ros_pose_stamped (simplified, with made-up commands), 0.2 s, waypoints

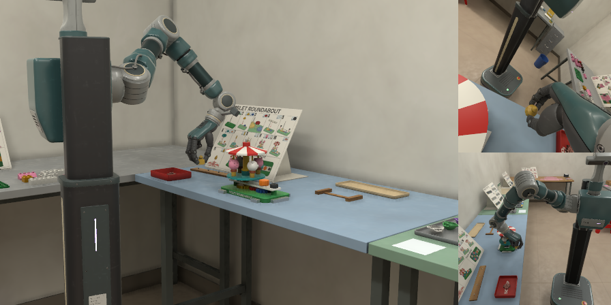R 224 -461 105, 1 -2 -100, -11 99 -2, 19, tips 15 33 123, 24 68 125, 6 65 125, -10 43 56, -22 42 51. Base. Camera -1556 307 424, 89 -44 -15, -44 -90 0
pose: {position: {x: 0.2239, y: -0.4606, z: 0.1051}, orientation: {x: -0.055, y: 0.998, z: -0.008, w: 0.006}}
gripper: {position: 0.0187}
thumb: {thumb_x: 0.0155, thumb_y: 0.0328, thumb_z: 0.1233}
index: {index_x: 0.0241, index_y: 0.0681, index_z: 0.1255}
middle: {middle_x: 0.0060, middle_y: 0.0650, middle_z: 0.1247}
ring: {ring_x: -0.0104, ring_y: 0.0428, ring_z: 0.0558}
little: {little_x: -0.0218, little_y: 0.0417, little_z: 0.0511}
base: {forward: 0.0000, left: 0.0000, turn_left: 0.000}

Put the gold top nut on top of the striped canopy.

pose: {position: {x: 0.2023, y: -0.4808, z: 0.1473}, orientation: {x: -0.257, y: 0.966, z: -0.006, w: 0.002}}
gripper: {position: 0.0033}
thumb: {thumb_x: 0.0175, thumb_y: 0.0464, thumb_z: 0.1192}
index: {index_x: 0.0232, index_y: 0.0596, index_z: 0.1236}
middle: {middle_x: 0.0060, middle_y: 0.0585, middle_z: 0.1227}
ring: {ring_x: -0.0106, ring_y: 0.0425, ring_z: 0.0558}
little: {little_x: -0.0211, little_y: 0.0408, little_z: 0.0517}
base: {forward: -0.0001, left: -0.0001, turn_left: -0.001}
